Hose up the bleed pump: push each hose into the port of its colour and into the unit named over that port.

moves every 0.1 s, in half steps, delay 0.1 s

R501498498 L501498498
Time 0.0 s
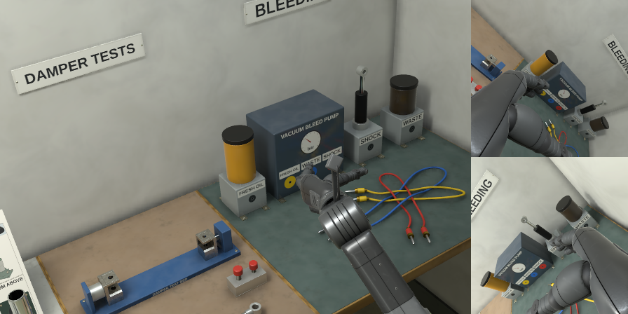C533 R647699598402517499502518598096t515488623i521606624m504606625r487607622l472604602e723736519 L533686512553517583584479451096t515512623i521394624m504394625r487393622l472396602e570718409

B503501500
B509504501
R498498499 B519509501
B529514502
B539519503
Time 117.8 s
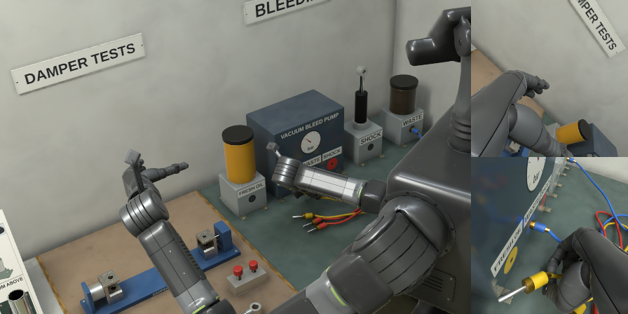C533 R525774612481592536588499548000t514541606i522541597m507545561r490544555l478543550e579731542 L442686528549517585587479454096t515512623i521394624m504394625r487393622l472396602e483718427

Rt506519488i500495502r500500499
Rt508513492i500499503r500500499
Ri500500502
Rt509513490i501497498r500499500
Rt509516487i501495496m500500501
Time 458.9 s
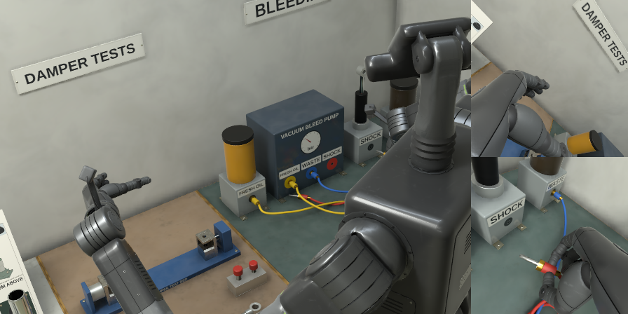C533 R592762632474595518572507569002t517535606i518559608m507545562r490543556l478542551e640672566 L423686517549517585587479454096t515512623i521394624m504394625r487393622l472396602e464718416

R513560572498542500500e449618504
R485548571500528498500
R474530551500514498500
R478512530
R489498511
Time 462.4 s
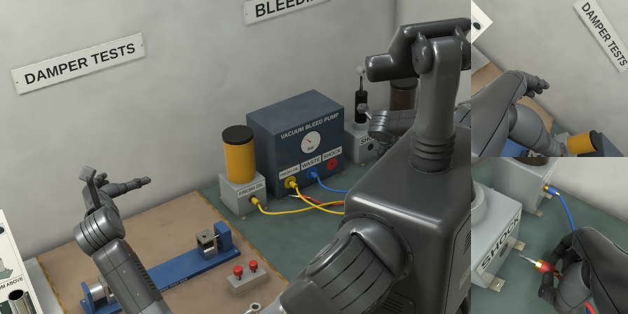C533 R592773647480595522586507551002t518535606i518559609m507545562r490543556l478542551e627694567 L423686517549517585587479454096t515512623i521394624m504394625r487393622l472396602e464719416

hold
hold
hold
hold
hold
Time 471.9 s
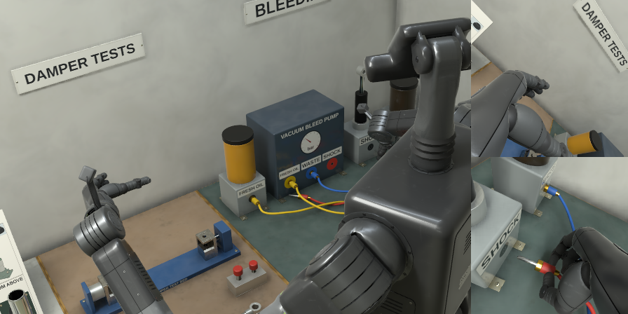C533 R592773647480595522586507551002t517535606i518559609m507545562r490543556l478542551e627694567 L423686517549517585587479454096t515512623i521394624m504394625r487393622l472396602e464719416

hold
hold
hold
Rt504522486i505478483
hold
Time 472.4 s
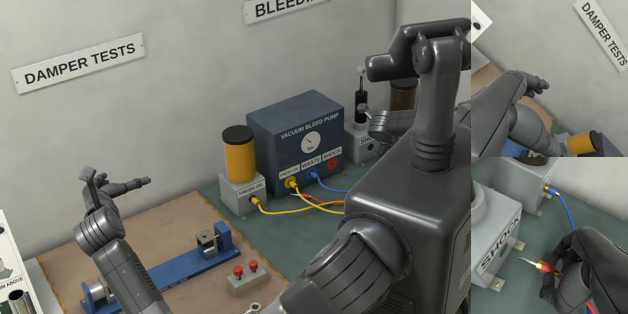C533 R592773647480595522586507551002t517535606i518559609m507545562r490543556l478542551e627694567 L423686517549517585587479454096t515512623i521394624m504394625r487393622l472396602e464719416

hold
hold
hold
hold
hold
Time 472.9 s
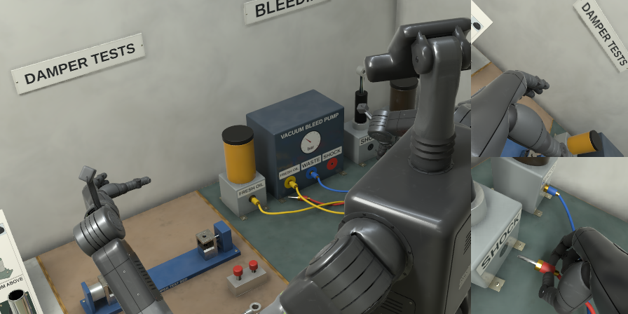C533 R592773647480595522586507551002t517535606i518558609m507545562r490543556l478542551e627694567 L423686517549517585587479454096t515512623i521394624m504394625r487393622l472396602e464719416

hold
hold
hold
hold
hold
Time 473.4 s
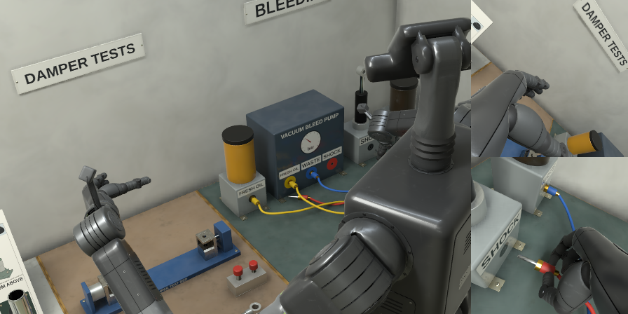C533 R592773647480595522586507551002t517535606i518558609m507545562r490543556l478542551e627694567 L423686517549517585587479454096t515512623i521394624m504394625r487393622l472396602e464719416

hold
hold
hold
hold
hold
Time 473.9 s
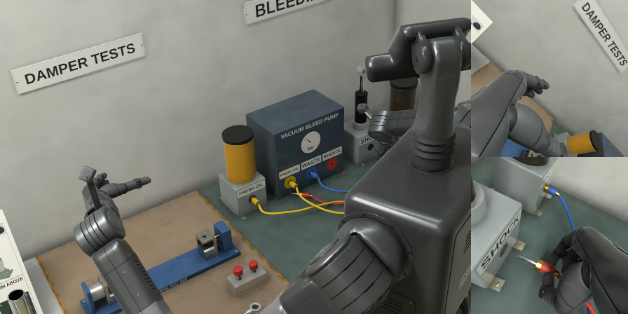C533 R592773647480595522586507551002t517535606i518558609m507545562r490543556l478542551e627694567 L423686517549517585587479454096t515512623i521394624m504394625r487393622l472396602e464719416

hold
hold
hold
hold
hold
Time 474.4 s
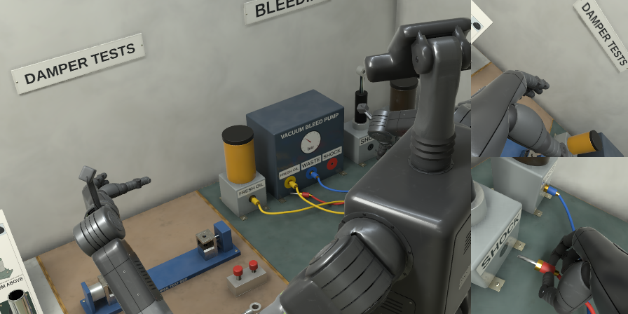C533 R592773647480595522586507551002t517535606i518558609m507545562r490543556l478542551e627694567 L423686517549517585587479454096t515512623i521394624m504394625r487393622l472396602e464719416

hold
hold
hold
hold
hold
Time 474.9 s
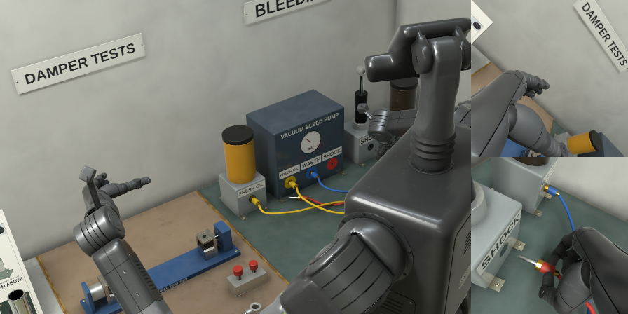C533 R592773647480595522586507551002t517535606i518558609m507545562r490543556l478542551e627694567 L423686517549517585587479454096t515512623i521394624m504394625r487393622l472396602e464719416

hold
hold
hold
hold
hold
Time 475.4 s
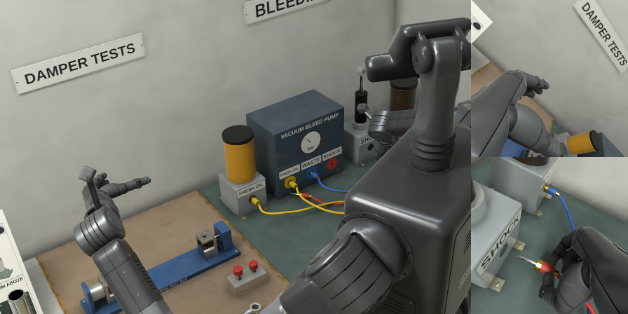C533 R592773647480595522586507551002t517535606i518558609m507545562r490543556l478542551e627694567 L423686517549517585587479454096t515512623i521394624m504394625r487393622l472396602e464719416

hold
hold
hold
hold
hold
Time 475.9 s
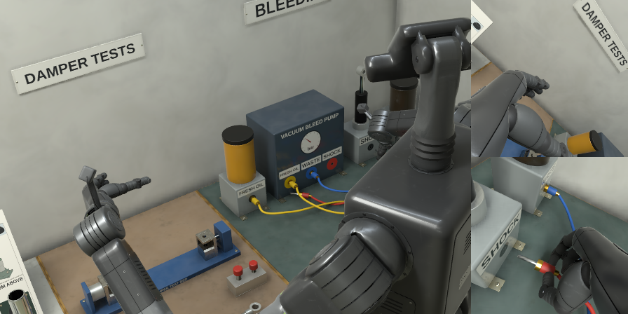C533 R592773647480595522586507551002t517535606i518558609m507545562r490543556l478542551e627694567 L423686517549517585587479454096t515512623i521394624m504394625r487393622l472396602e464719416

hold
hold
hold
hold
hold
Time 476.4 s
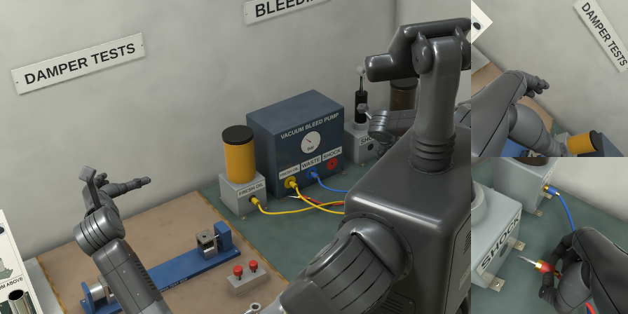C533 R592773647480595522586507551002t517535606i518558609m507545562r490543556l478542551e627694567 L423686517549517585587479454096t515512623i521394624m504394625r487393622l472396602e464719416

hold
hold
hold
hold
hold
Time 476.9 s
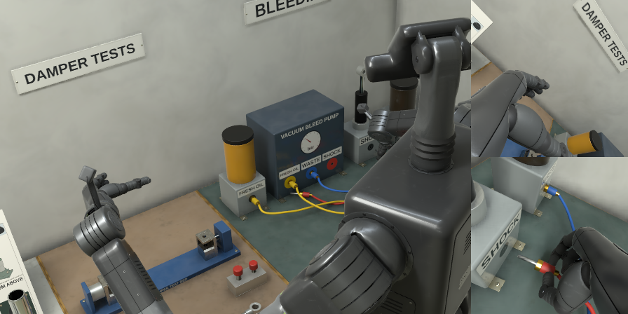C533 R592773647480595522586507551002t517535606i518558609m507545562r490543556l478542551e627694567 L423686517549517585587479454096t515512623i521394624m504394625r487393622l472396602e464719416

hold
hold
hold
hold
hold
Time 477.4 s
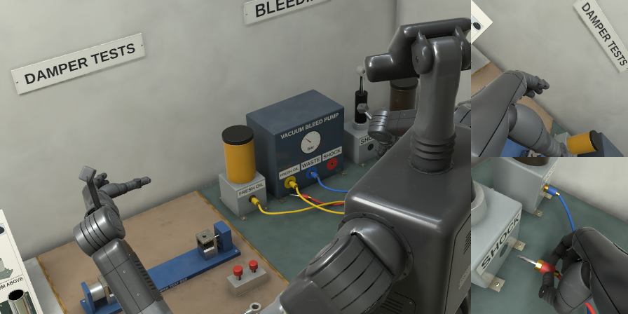C533 R592773647480595522586507551002t517535606i518558609m507545562r490543556l478542551e627694567 L423686517549517585587479454096t515512623i521394624m504394625r487393622l472396602e464719416

hold
hold
hold
hold
hold
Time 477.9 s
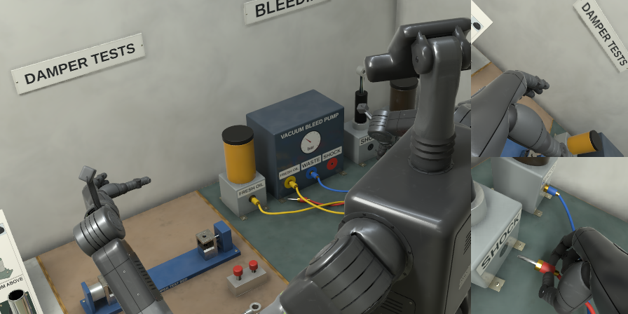C533 R592773647480595522586507551002t517535606i518558609m507545562r490543556l478542551e627694567 L423686517549517585587479454096t515512623i521394624m504394625r487393622l472396602e464719416

hold
hold
hold
hold
hold
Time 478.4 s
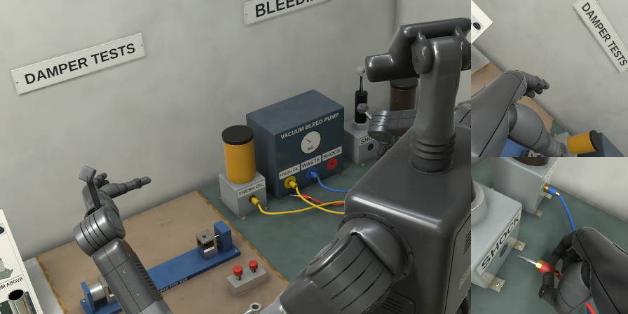C533 R592773647480595522586507551002t517535606i518558609m507545562r490543556l478542551e627694567 L423686517549517585587479454096t515512623i521394624m504394625r487393622l472396602e464719416

hold
hold
hold
hold
hold
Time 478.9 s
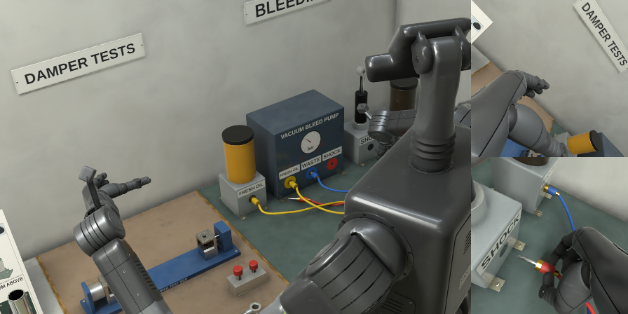C533 R592773647480595522586507551002t517535606i518558609m507545562r490543556l478542551e627694567 L423686517549517585587479454096t515512623i521394624m504394625r487393622l472396602e464719416

hold
hold
hold
hold
hold
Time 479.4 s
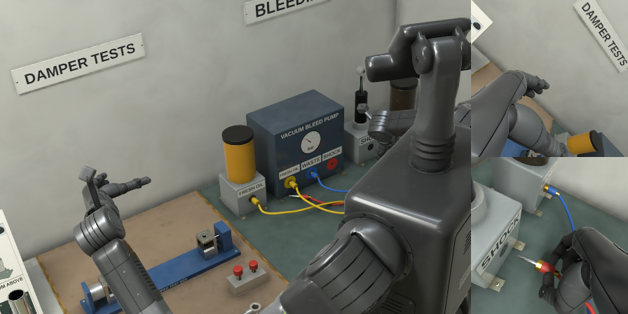C533 R592773647480595522586507551002t517535606i518558609m507545562r490543556l478542551e627694567 L423686517549517585587479454096t515512623i521394624m504394625r487393622l472396602e464719416

hold
hold
hold
hold
hold
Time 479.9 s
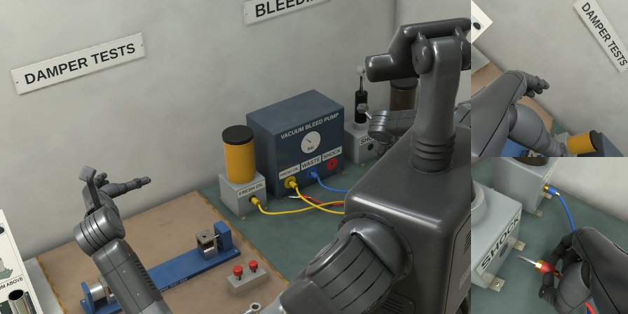C533 R592773647480595522586507551002t517535606i518558609m507545562r490543556l478542551e627694567 L423686517549517585587479454096t515512623i521394624m504394625r487393622l472396602e464719416

hold
hold
hold
hold
hold
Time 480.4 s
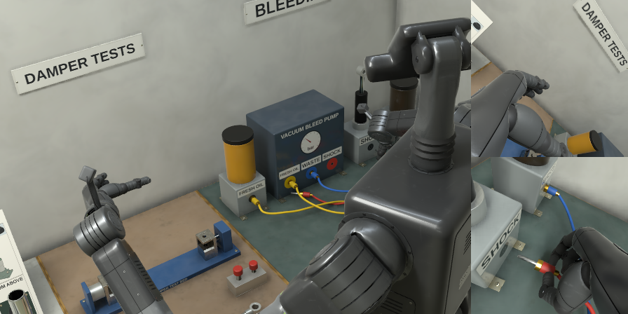C533 R592773647480595522586507551002t517535606i518558609m507545562r490543556l478542551e627694567 L423686517549517585587479454096t515512623i521394624m504394625r487393622l472396602e464719416

hold
hold
hold
hold
hold
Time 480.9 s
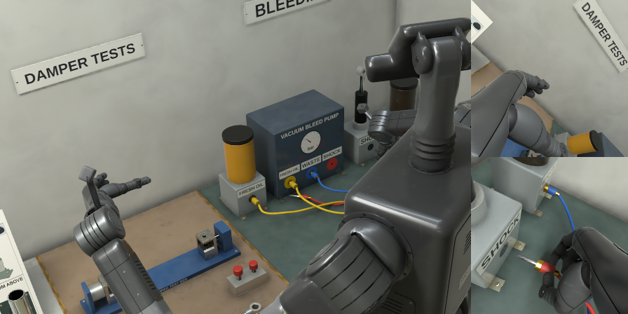C533 R592773647480595522586507551002t517535606i518558609m507545562r490543556l478542551e627694567 L423686517549517585587479454096t515512623i521394624m504394625r487393622l472396602e464719416

hold
hold
hold
hold
hold
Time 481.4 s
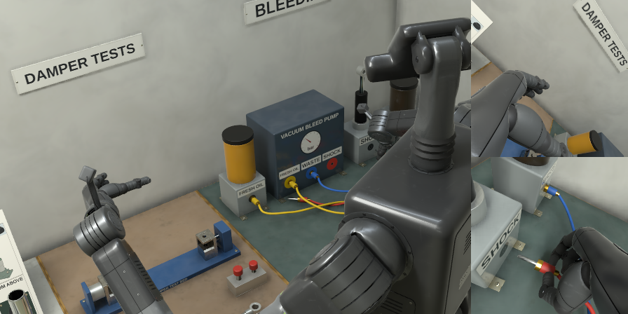C533 R592773647480595522586507551002t517535606i518558609m507545562r490543556l478542551e627694567 L423686517549517585587479454096t515512623i521394624m504394625r487393622l472396602e464719416

hold
hold
hold
hold
hold
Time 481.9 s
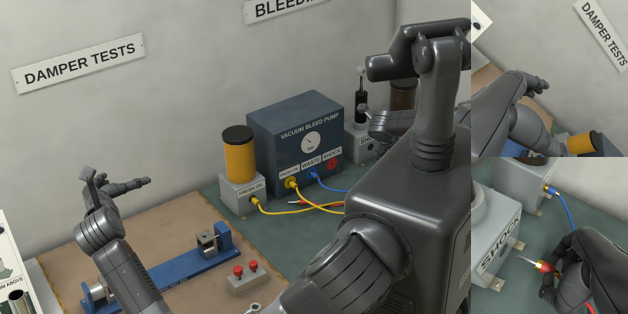C533 R592773647480595522586507551002t517535606i518558609m507545562r490543556l478542551e627694567 L423686517549517585587479454096t515512623i521394624m504394625r487393622l472396602e464719416

hold
hold
hold
hold
hold
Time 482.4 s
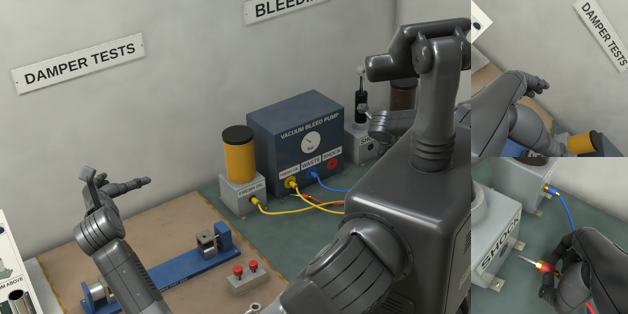C533 R592773647480595522586507551002t517535606i518558609m507545562r490543556l478542551e627694567 L423686517549517585587479454096t515512623i521394624m504394625r487393622l472396602e464719416

hold
hold
hold
hold
hold
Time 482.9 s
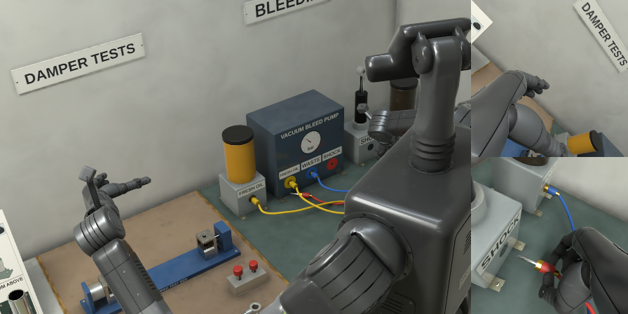C533 R592773647480595522586507551002t517535606i518558609m507545562r490543556l478542551e627694567 L423686517549517585587479454096t515512623i521394624m504394625r487393622l472396602e464719416

hold
hold
hold
hold
hold
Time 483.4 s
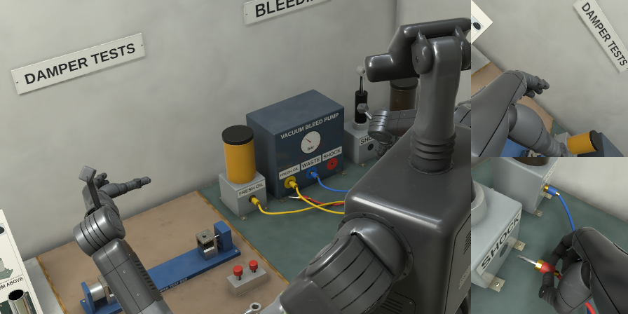C533 R592773647480595522586507551002t517535606i518558609m507545562r490543556l478542551e627694567 L423686517549517585587479454096t515512623i521394624m504394625r487393622l472396602e464719416

hold
hold
hold
hold
hold
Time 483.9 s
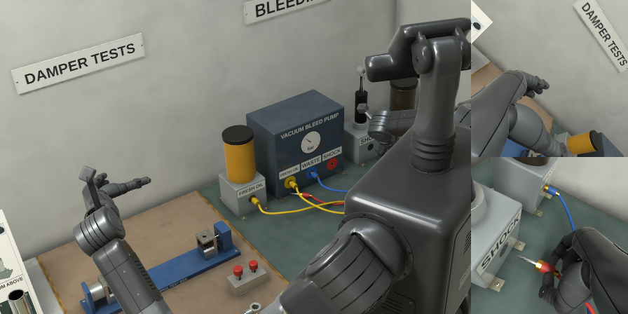C533 R592773647480595522586507551002t517535606i518558609m507545562r490543556l478542551e627694567 L423686517549517585587479454096t515512623i521394624m504394625r487393622l472396602e464719416

hold
hold
hold
hold
hold
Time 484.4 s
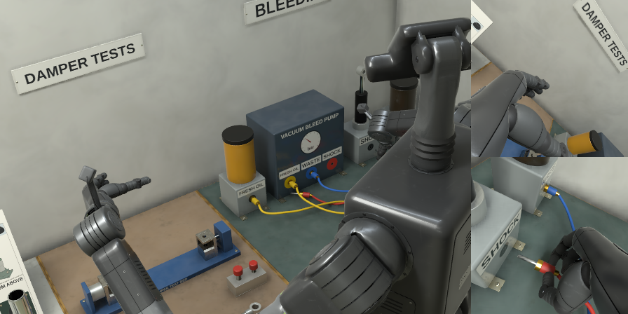C533 R592773647480595522586507551002t517535606i518558609m507545562r490543556l478542551e627694567 L423686517549517585587479454096t515512623i521394624m504394625r487393622l472396602e464719416

hold
hold
hold
hold
hold
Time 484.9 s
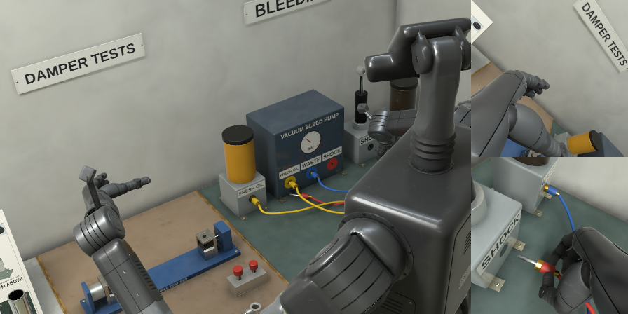C533 R592773647480595522586507551002t517535606i518558609m507545562r490543556l478542551e627694567 L423686517549517585587479454096t515512623i521394624m504394625r487393622l472396602e464719416

hold
hold
hold
hold
hold
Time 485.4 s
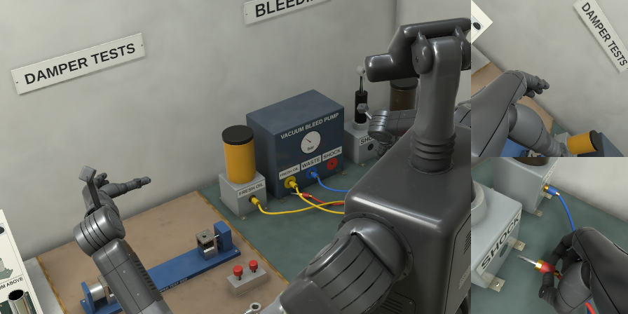C533 R592773647480595522586507551002t517535606i518558609m507545562r490543556l478542551e627694567 L423686517549517585587479454096t515512623i521394624m504394625r487393622l472396602e464719416

hold
hold
hold
hold
hold
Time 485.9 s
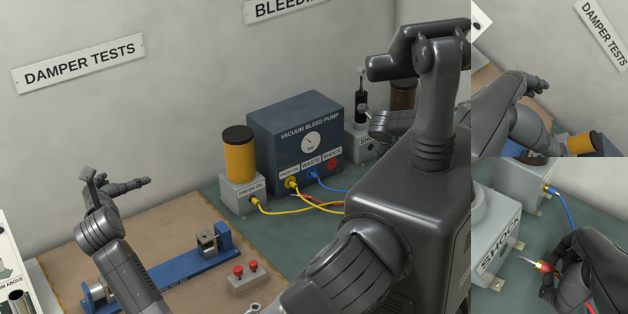C533 R592773647480595522586507551002t517535606i518558609m507545562r490543556l478542551e627694567 L423686517549517585587479454096t515512623i521394624m504394625r487393622l472396602e464719416

hold
hold
hold
hold
hold
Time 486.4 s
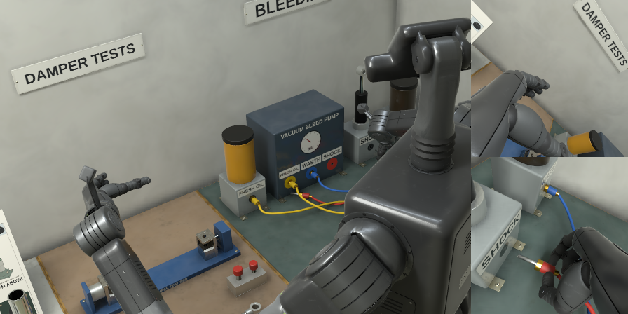C533 R592773647480595522586507551002t517535606i518558609m507545562r490543556l478542551e627694567 L423686517549517585587479454096t515512623i521394624m504394625r487393622l472396602e464719416

hold
hold
hold
hold
hold
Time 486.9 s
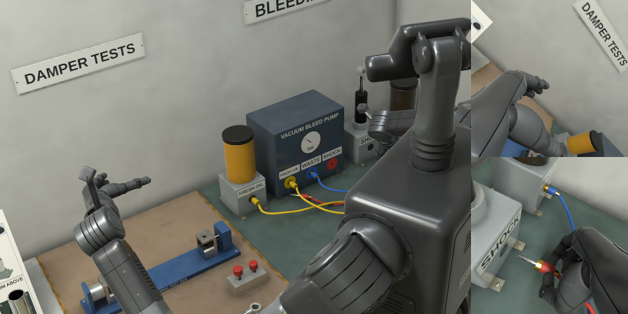C533 R592773647480595522586507551002t517535606i518558609m507545562r490543556l478542551e627694567 L423686517549517585587479454096t515512623i521394624m504394625r487393622l472396602e464719416

hold
hold
hold
hold
hold
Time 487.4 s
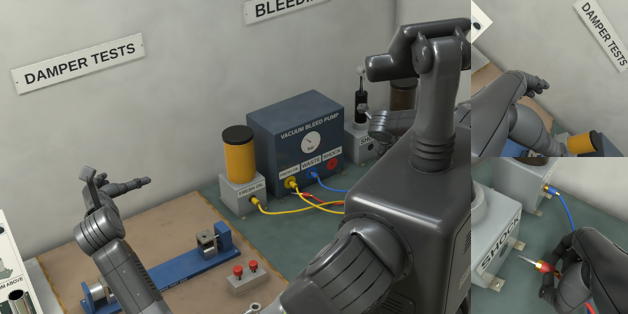C533 R592773647480595522586507551002t517535606i518558609m507545562r490543556l478542551e627694567 L423686517549517585587479454096t515512623i521394624m504394625r487393622l472396602e464719416

hold
hold
hold
hold
hold
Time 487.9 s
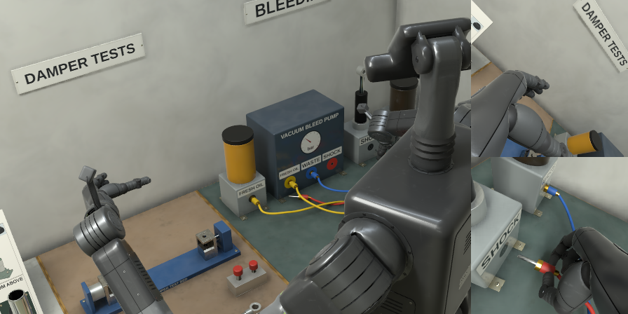C533 R592773647480595522586507551002t517535606i518558609m507545562r490543556l478542551e627694567 L423686517549517585587479454096t515512623i521394624m504394625r487393622l472396602e464719416

hold
hold
hold
hold
hold
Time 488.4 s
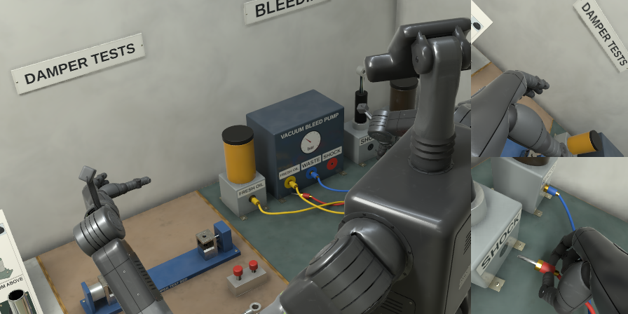C533 R592773647480595522586507551002t517535606i518558609m507545562r490543556l478542551e627694567 L423686517549517585587479454096t515512623i521394624m504394625r487393622l472396602e464719416

hold
R498496500
R496496503
R493496507
R493494507498500500500
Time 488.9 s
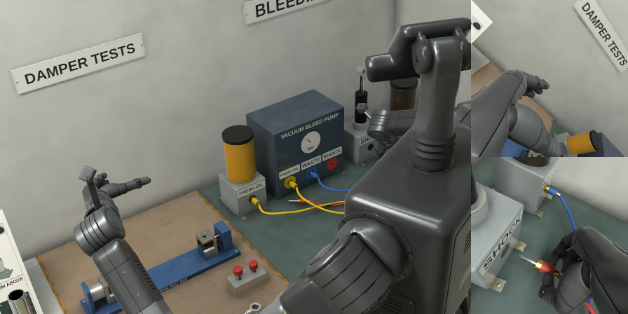C533 R591773648480595522586507551002t517535606i518558609m507545562r490543556l478542551e626695568 L423686517549517585587479454096t515512623i521394624m504394625r487393622l472396602e464719416

R493494507
R493494507
R493496509
R493496509
R493496509
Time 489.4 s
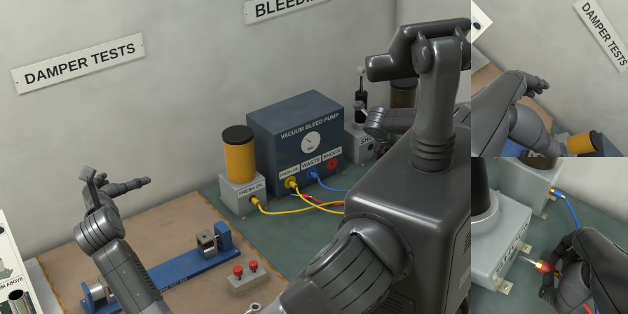C533 R589772650480596520586507551002t517535606i518558609m507545562r490543556l478542551e622697568 L423686517549517585587479454096t515512623i521394624m504394625r487393622l472396602e464719416

R495496509
R495496509
R495498507
R493496505
hold
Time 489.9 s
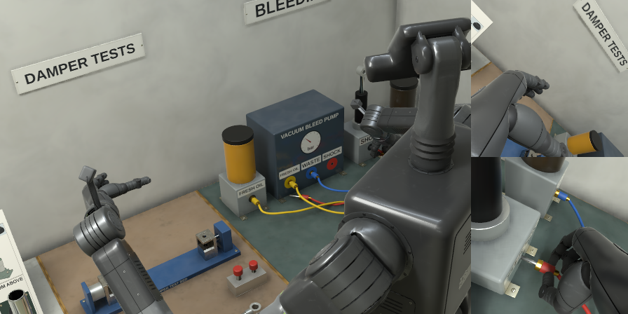C533 R588773653480596520586507551002t518535606i518558608m507545562r490543556l478542551e619698569 L423686517549517585587479454096t515512623i521394624m504394625r487393622l472396602e464719416

hold
hold
hold
hold
hold
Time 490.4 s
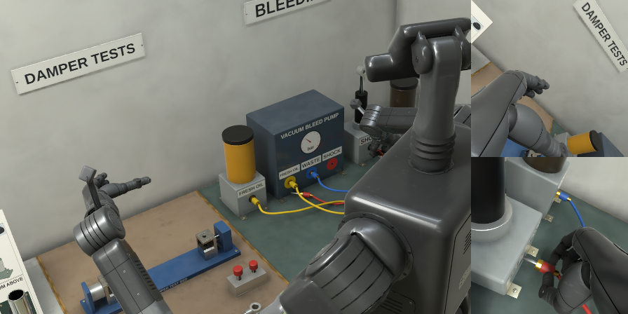C533 R588772653480596520586507551002t518535606i518558608m507545562r490543556l478542551e619698569 L423686517549517585587479454096t515512623i521394624m504394625r487393622l472396602e464719416

R500494496t502522486i505478484
hold
hold
hold
hold
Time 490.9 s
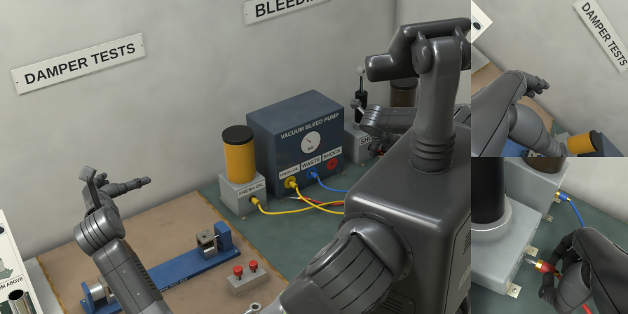C533 R588772653480596520586507551002t518535606i518558609m507545562r490543556l478542551e619698569 L423686517549517585587479454096t515512623i521394624m504394625r487393622l472396602e464719416

hold
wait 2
Rt502522485i505477483
R498496500500502500500t503528479i507473477
R496496503500504500500t504528478i507472476
R493494507500506500500
